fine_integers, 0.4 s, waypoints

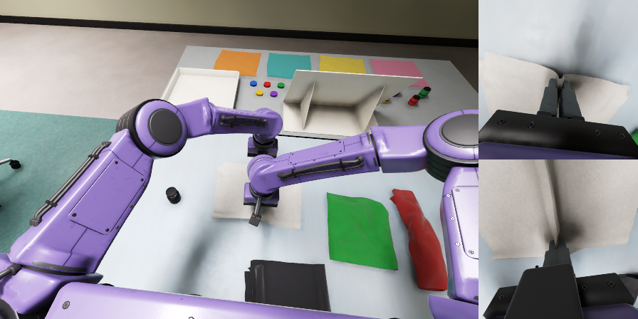R 392 -27 45, -1 0 -100, 2 -100 0, 3. L 562 -25 45, 0 0 -100, 2 -100 0, 11. Base. Head 6 54. Camera 123 7 683, 58 6 -81, 10 -100 0
39170,-2721,4490,31394,344,-98,321,56180,-2452,4530,-31399,-264,2,1064,0,0,0,997,9503

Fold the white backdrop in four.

39539,-3845,10522,31265,1773,-194,284,56407,-2120,10528,-31279,-1757,63,613,0,0,-1,997,9512
